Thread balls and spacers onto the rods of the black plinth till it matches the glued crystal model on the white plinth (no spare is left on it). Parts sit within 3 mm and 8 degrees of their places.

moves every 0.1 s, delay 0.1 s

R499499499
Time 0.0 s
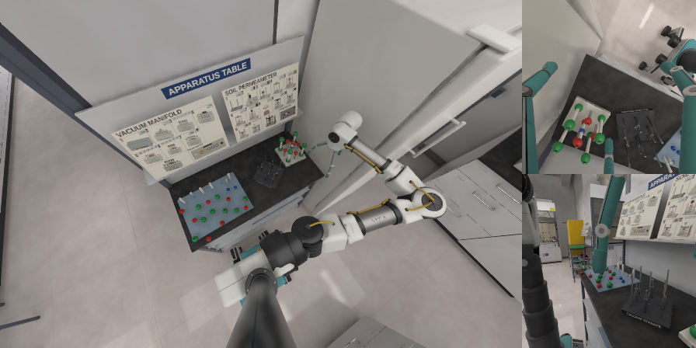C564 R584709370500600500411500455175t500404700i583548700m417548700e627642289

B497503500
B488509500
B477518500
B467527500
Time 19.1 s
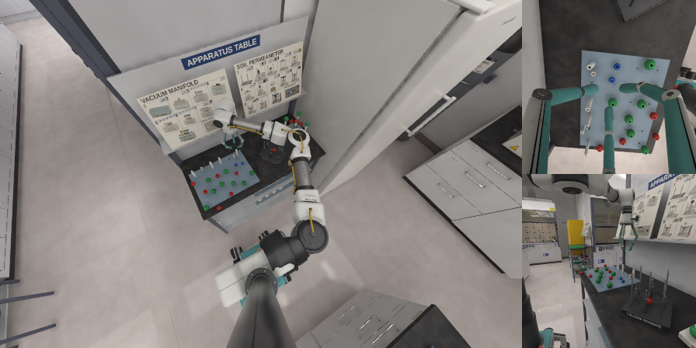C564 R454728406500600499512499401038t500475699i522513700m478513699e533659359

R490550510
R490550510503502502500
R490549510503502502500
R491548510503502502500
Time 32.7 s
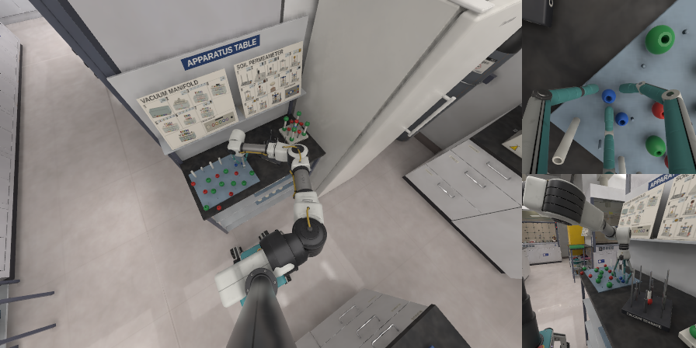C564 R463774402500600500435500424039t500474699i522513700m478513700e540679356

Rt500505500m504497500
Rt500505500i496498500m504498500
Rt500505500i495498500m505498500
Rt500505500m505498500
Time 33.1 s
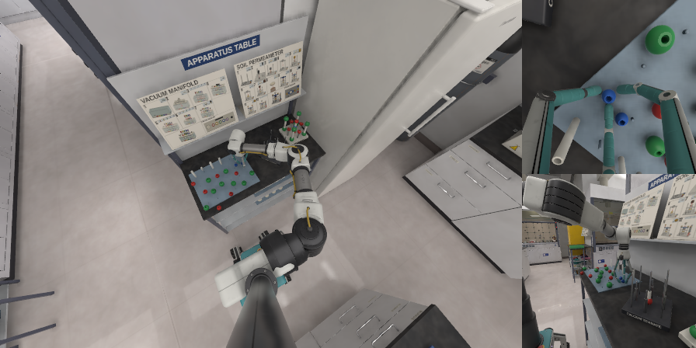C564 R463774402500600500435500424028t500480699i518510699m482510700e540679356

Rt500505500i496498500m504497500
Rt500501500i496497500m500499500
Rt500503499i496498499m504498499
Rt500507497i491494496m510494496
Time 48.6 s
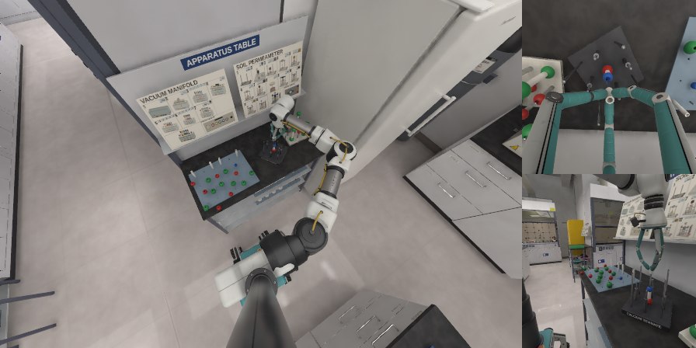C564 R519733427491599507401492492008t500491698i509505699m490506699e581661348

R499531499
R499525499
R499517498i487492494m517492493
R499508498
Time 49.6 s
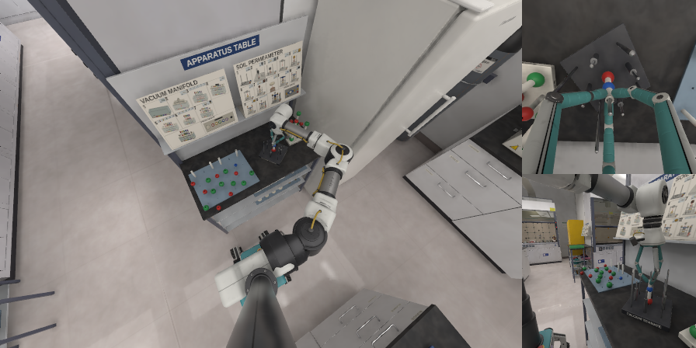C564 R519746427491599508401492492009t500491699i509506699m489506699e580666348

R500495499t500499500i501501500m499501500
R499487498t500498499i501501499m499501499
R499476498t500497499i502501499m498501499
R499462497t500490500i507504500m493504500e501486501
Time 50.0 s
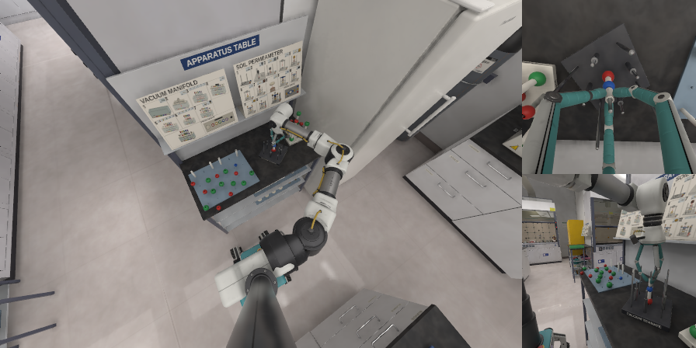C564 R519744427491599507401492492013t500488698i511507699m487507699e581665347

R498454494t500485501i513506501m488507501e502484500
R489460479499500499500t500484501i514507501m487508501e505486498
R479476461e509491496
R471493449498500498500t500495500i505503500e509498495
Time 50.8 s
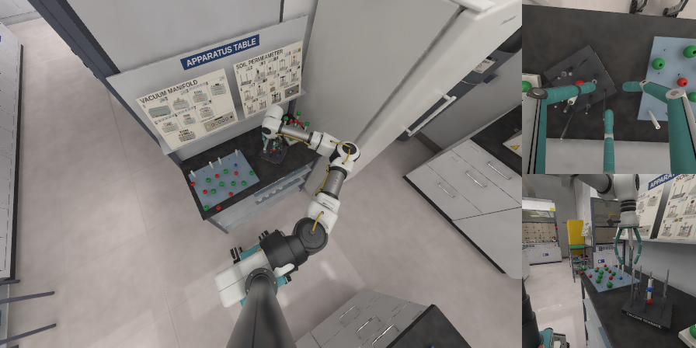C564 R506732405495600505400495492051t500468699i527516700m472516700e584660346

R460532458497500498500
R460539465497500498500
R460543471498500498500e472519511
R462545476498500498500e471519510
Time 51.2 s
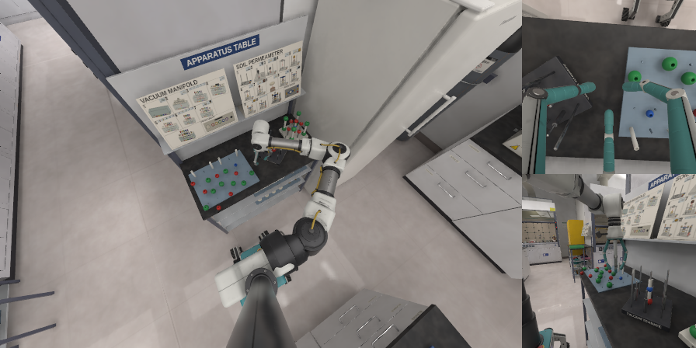C564 R492744391498600502400498492051t500468699i527516700m472516700e578665349

R466543478e473519508
R473536481
R482526485
R490514491500500500500
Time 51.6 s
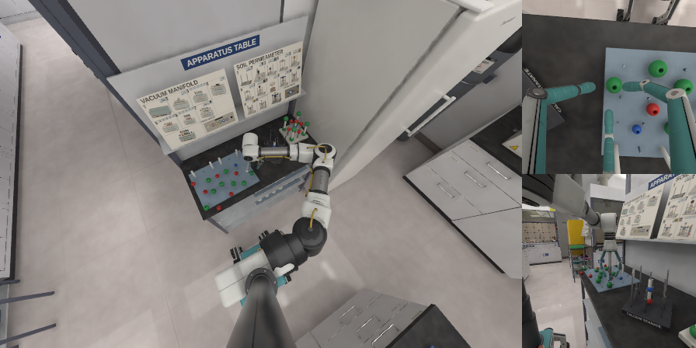C564 R481761383500600500400500492051t500468699i527516700m472516700e567673353

hold
R499501498
hold
hold
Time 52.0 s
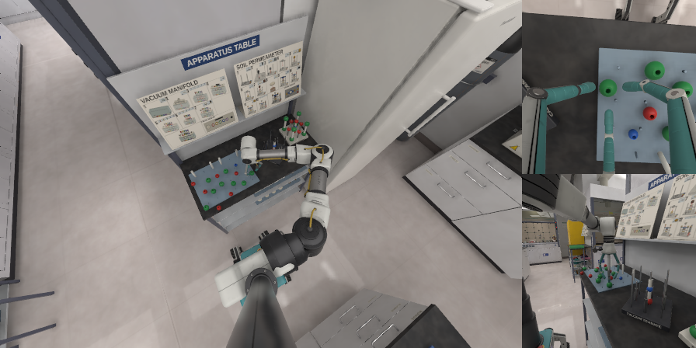C564 R480762382500600500400500492051t500468699i527516700m472516700e566674353

R500504499
R500510499
R501517499
R500520499
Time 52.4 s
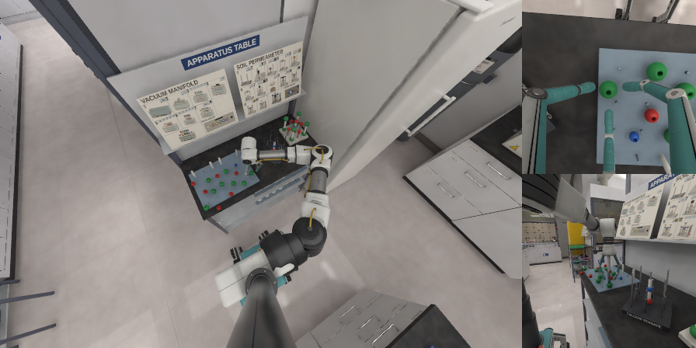C564 R480765382500600500400500492051t500468699i527516700m472516700e565675353

R500519499
R499515499
R499509499
hold
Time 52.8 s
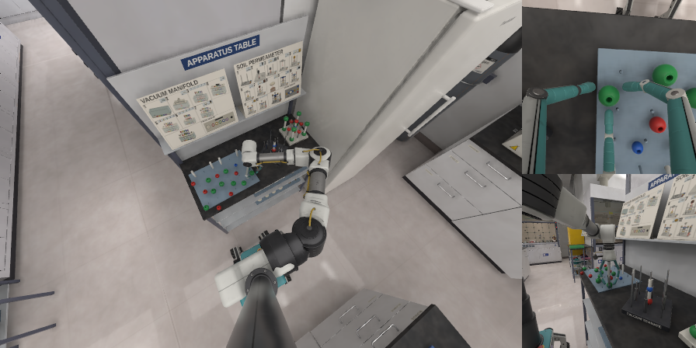C564 R480772382500600500400500492051t500468699i527516700m472516700e565678352

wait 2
Rt500502500i498499500m503499500
Rt500504500i496497500m505498500
Rt500504500m504497500
Rt500504500i496498500m504497500
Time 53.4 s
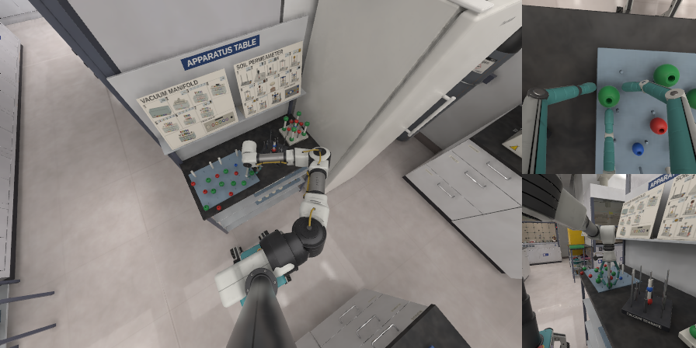C564 R480772382500600500400500492044t500471699i525514699m476514700e564679352

Rt500504500i496498500m504497500
Rt500504500i496498500m504498500
Rt500504500i496498500m504498500
Rt500504500i496498500m504498500
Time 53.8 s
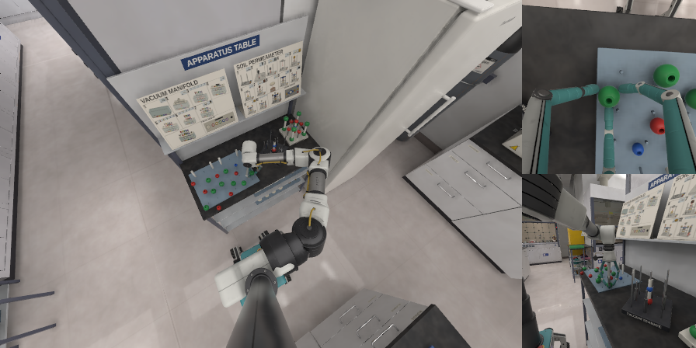C564 R480772382500600500400500492035t500476699i521512699m480511699e564679352

Rt500504500i499500500m505498500
Rt500502499i496498498m504498498
Rt500507497i489494496m510494496
Rt500510497i485491495m513491495
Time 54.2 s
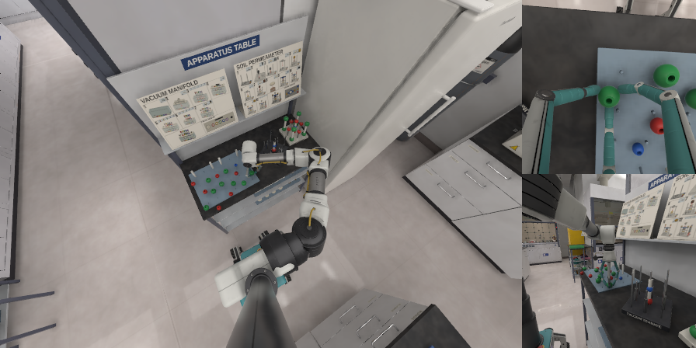C564 R480772382500600500400500492031t500478699i520511700m482511700e564679352

R500497498t500508498i489494497m511494497
R500489498
R500480499m512494496
R500471501i489494497
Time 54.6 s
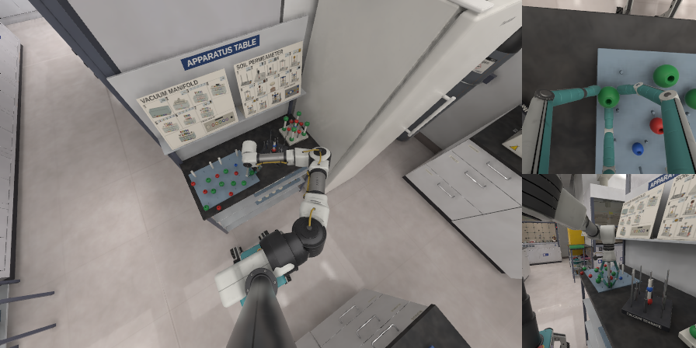C564 R480771382500600500400500492029t500479699i518510699m482510699e565678352

R502464504e506482502
R506458511t500508498i488494496m512493496
R510453518500501500500m513493496
R514451525i488493496
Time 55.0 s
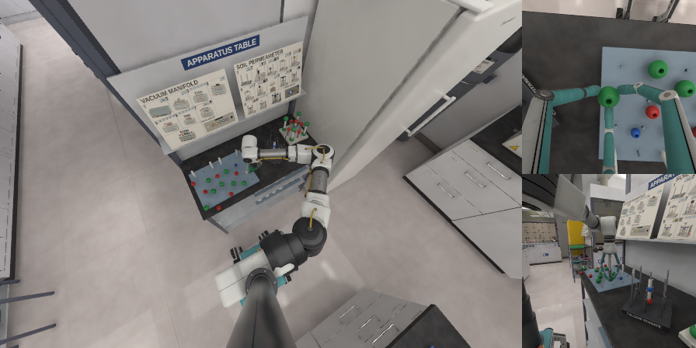C564 R481760384500600500400500492029t500479699i518510699m482510699e567673353

R516451529499502500500t500509498i487493496
R518453534499503499500
R520455537500503499500m514492495
R522460540500503499500i486493496
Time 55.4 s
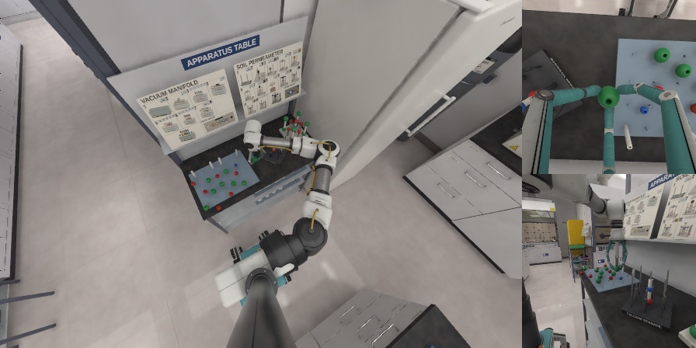C564 R487743395500600500400500495029t500479699i518510699m482510699e569666353

R524465543500503500500t500509497m515491495e498483502
R524472545500503500500
R523479544501503500500t500510497i486492495
R519488536i485492495m516491494
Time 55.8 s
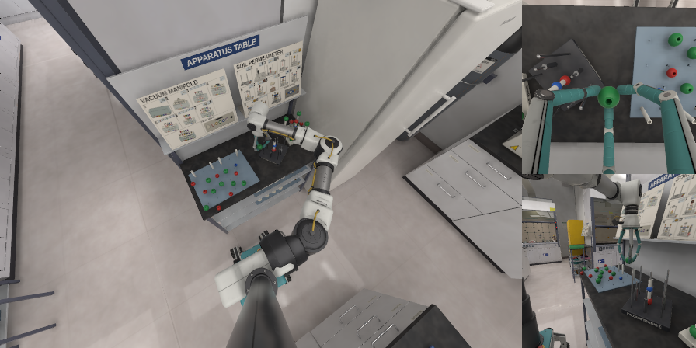C564 R495730410500600499400500498029t500479698i518510699m482510699e568659354

R514493525
R508497513501501499500
hold
R501498500
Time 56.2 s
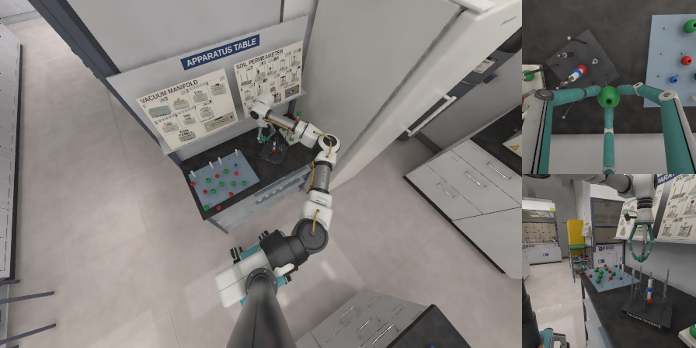C564 R501727421500600499400500500029t500479698i518510699m482510699e565658355

hold
hold
R500504498501500501500
R500510497501500502500
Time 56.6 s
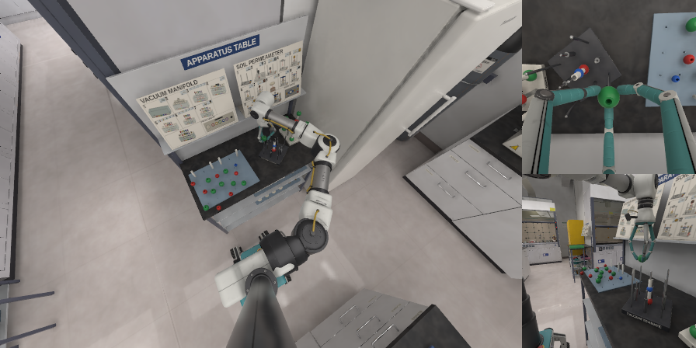C564 R501727421500600500400500501029t500479698i518510699m482510699e565658355

R500513497501500503500
R500512497
R499512498
R499514498
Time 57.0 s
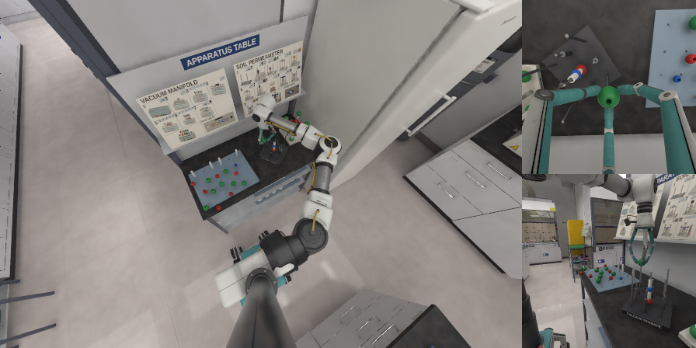C564 R501732421497600501400497501029t500479698i518510699m482510699e567660354

R499522498
R500531498
R500539499e496515500
R500544499e496516499
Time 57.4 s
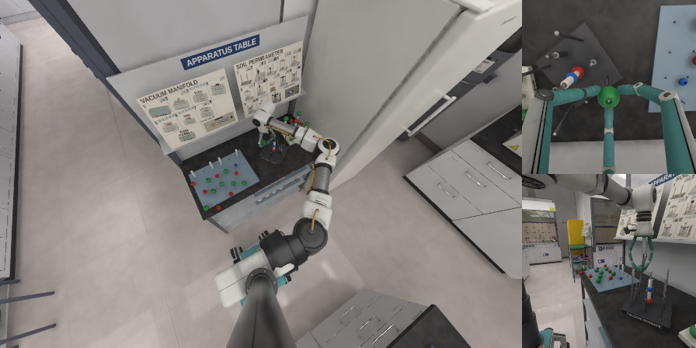C564 R501743421497600501400497501029t500479698i518510699m482510699e567665354

R499545498e495517499
R499545498e494519499
R500542498e493520499
R500538499e493517499
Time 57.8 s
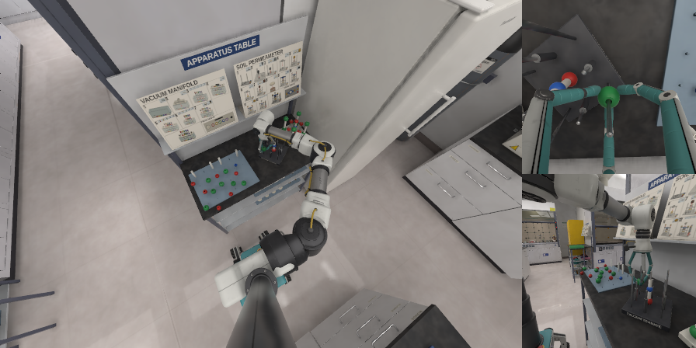C564 R501760421498600500400498501029t500479698i518510699m482510699e565671354

R499528498
R499519498
hold
R500503498
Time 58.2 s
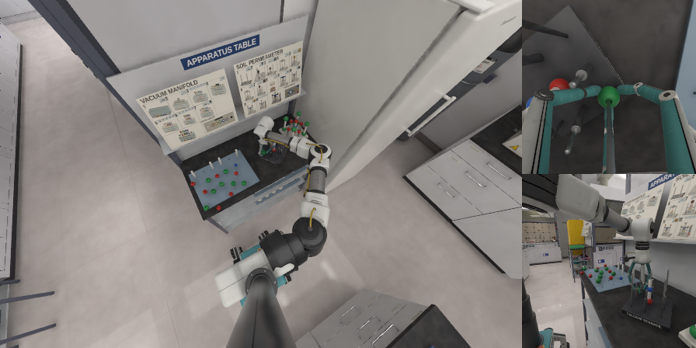C564 R501768421497600501400497501029t500479698i518510699m482510699e563674353

hold
hold
R500498499t500508498i488494496m513494496
Rt500503500i496498499m504498499
R500497499t500499500i501500500m499500500
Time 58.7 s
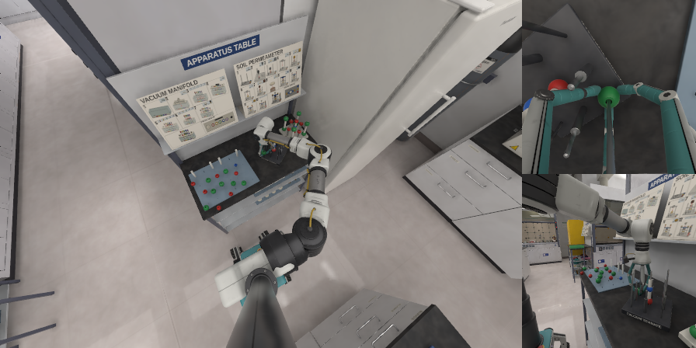C564 R501769421497600501400497501029t500479699i518511699m482510699e563675353

R499495498t500499500i501501500m499500500
R499486498t500498500i501501500m499501500
R500475498t500498500i502501500m498501500
R500460498t500494500i505503500m494503500
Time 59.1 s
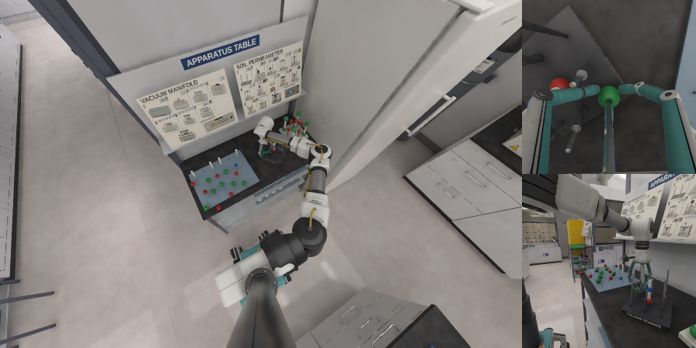C564 R501765421497600501400497501034t500476699i520512699m480512699e564673353

R500449499t500492500i507504500m493504500
R499441499
R500439498e504475502
R499438497t500499501m499501500e501474503
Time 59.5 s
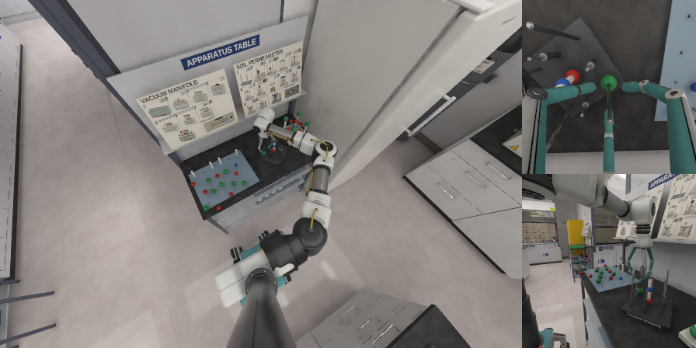C564 R501749421497600501400497501049t500469699i527515700m473515700e566668353

R497442494500499500500
R488461479501495500500
R479485463501490500500
R472507451501489499500
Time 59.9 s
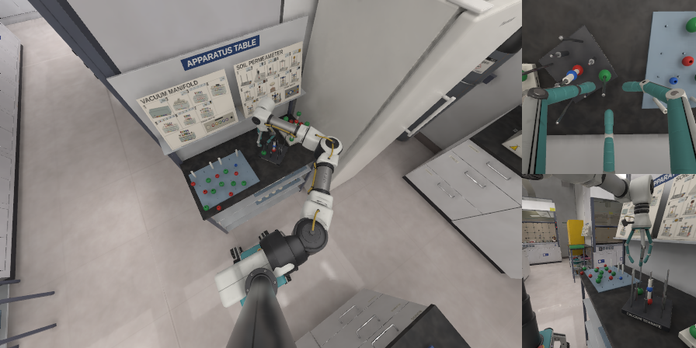C564 R498732417497600502400497497051t500468700i527516699m472516700e568661354

R469520447501489499500
R469527446501491500500e503511498
R469529445501491500500e500512499
R469528445501492501500e497512500
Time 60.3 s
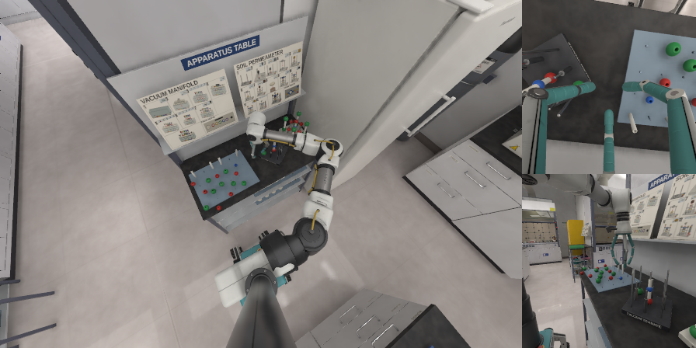C564 R487740397497600504401498483051t500468700i527516699m472516700e571664353

R468529446501492501500
R469529446501492500500
R469529446501492500500
R470529447501493500500
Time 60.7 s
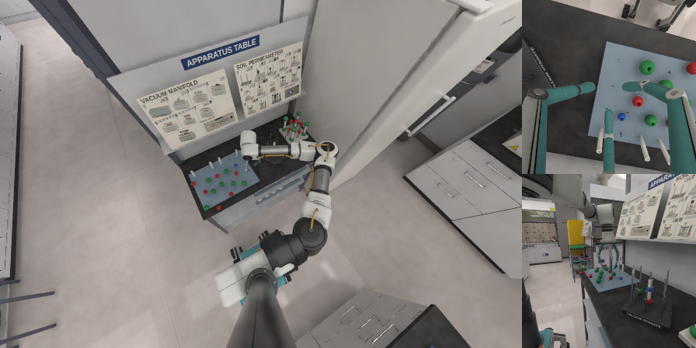C564 R476751378497600505404499473051t500468700i527516699m472516700e567670353

R472528451501493500500
R478524462
R485520473500497500500
R492512485
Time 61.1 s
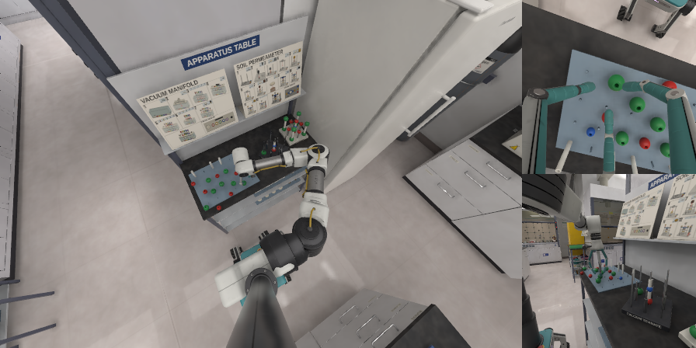C564 R468760364497600506406499467051t500468700i527516699m473516700e561677354

hold
hold
hold
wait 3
R500499500
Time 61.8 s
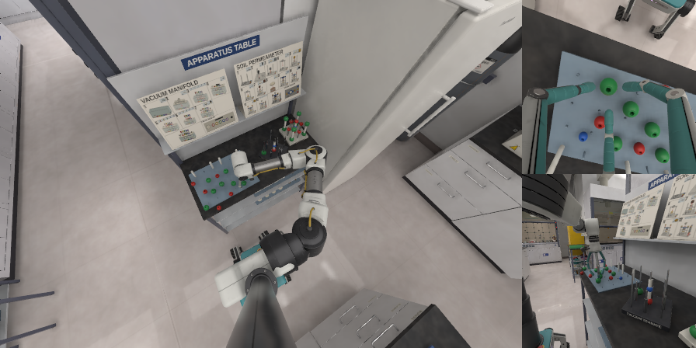C564 R467762363497600506406499467051t500468700i527516699m473516700e560678354

hold
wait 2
R499505499
R500511498
R500518498e501507498
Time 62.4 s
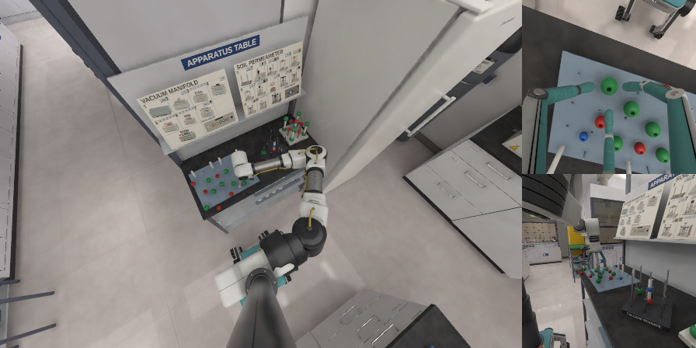C564 R467763363497600506406499467051t500468700i527516699m473516700e560678354

R500521499e501507498
R499520499e500507498
R499517499
R499510498
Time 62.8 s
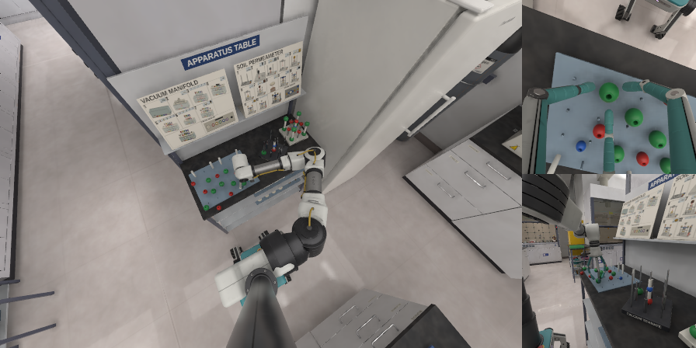C564 R467769363497600506406499467051t500468700i527516699m473516700e559680354

R500504498
hold
hold
hold
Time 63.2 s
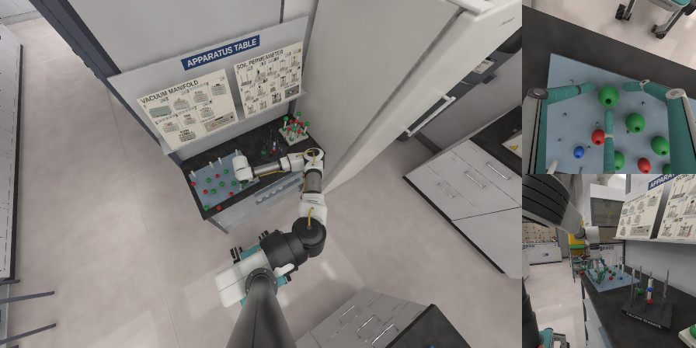C564 R467772363497600506406499467051t500468700i527516699m473516700e559682353

Rt500504500i498499500m503499500
Rt500506500i496498500m504498500
Rt500506500m504497500
Rt500506500i496497500m504497500
Rt500506500i496497500m504497500
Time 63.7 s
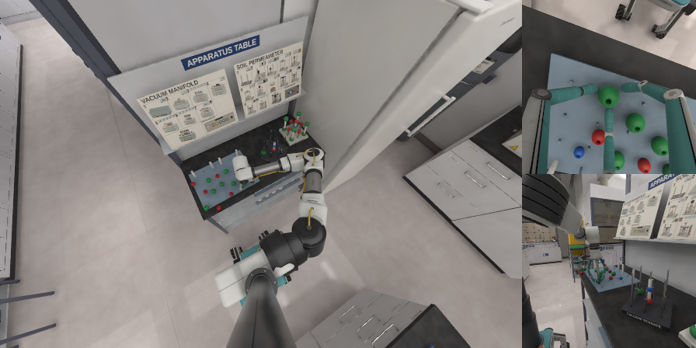C564 R467772363497600506406499467042t500474700i524514699m476514700e559682353

Rt500506500i496498500m504498500
Rt500506500i496498500m504498500
Rt500501499i496498500m504498500
Rt500504499i497498499m503498499
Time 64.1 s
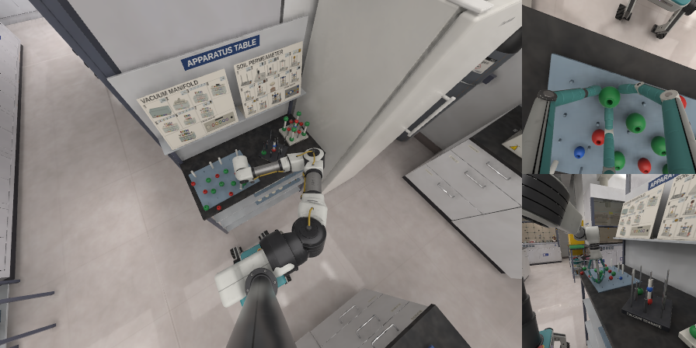C564 R467772363497600506406499467031t500480700i520511700m480511700e559682353

Rt500509497i491495497m509495497
Rt500514496i486492495m515492495
Rt500514495i484491494m516491494
R499497499t500513496m516490494
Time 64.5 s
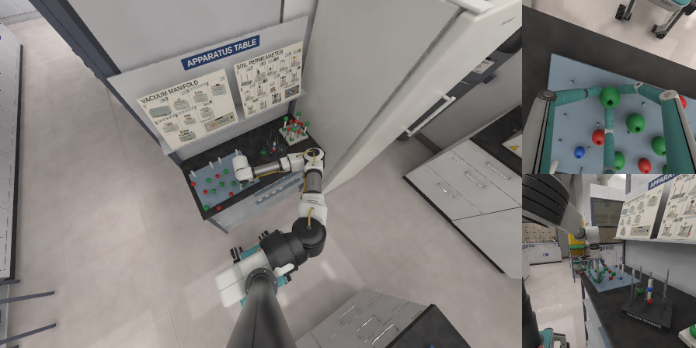C564 R467772363497600506406499467029t500481699i519511699m481511699e559682353

R499489499
R499480499i485492495
R500470500
R501465501500499500500
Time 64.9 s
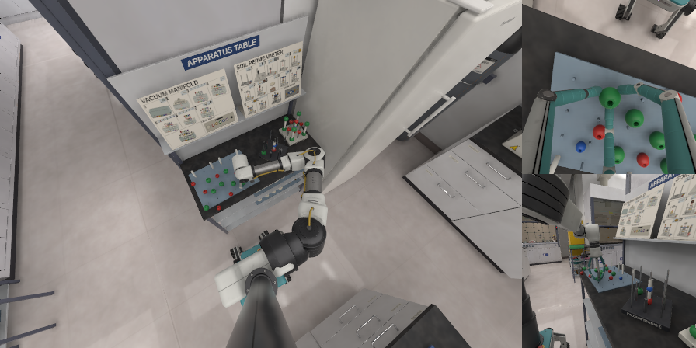C564 R467768363497600506406499467028t500481699i519511699m481511699e560681353

R503462505
R505462508
R508462513
R510462518500499500500
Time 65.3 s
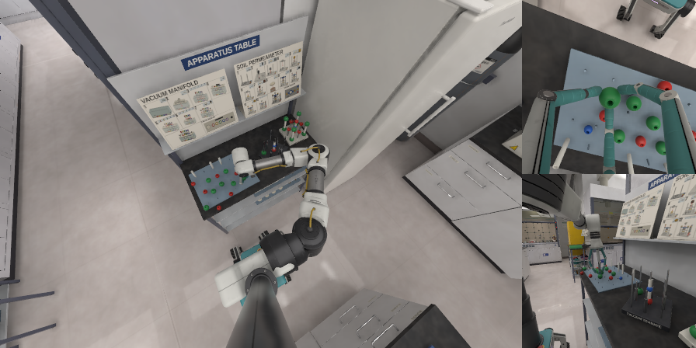C564 R469755366496600506406499466028t500481699i518511699m481511699e562675354

R515461527500498500500e516476499
R520462536500498500500
R525464543500497499500
R527469546500497499500
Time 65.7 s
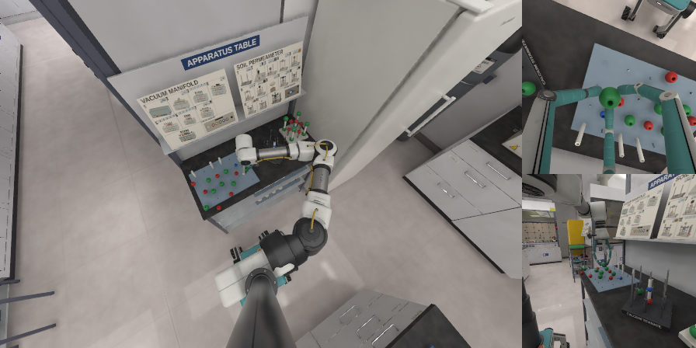C564 R474742376496600506407498464028t500481699i518511699m481511699e566667354

R527472548500497499500
R528474549500497500500
R528476550501497500500
R529479551501497500500t500512497m515489494
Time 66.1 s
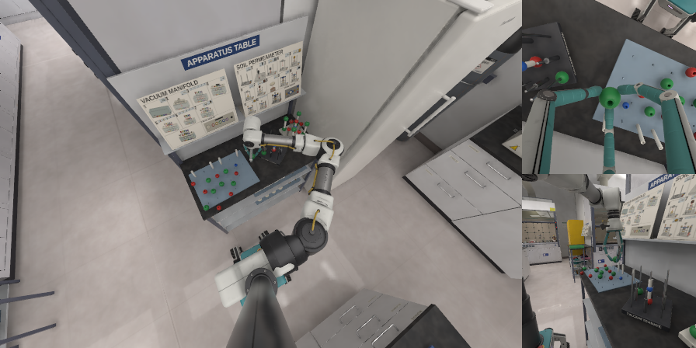C564 R484732394496600505408498460028t500481699i518511699m481511699e571662353

R529482551501497499500e499491501
R529484552501497499500e496490502
R529488552501497500500
R530491553501497500500
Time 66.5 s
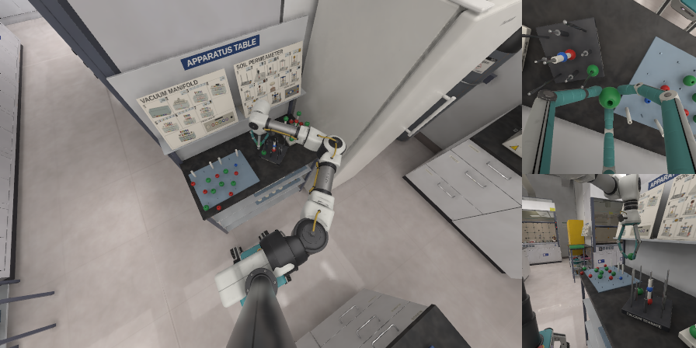C564 R495726413496600505410499457028t500481699i518511699m481511699e571658353

R531495553501497500500
R530497553501497499500
R529498551501497499500
R526499546501497500500
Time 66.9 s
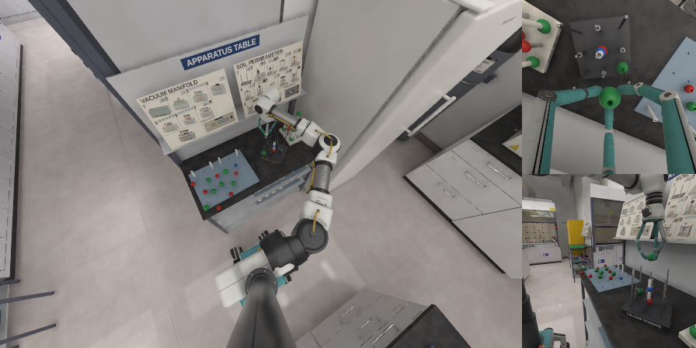C564 R505725433496600504412498453028t500481699i518511699m481511699e565657355

R520503535
R514507524502498499500
R508506512502499499500
hold
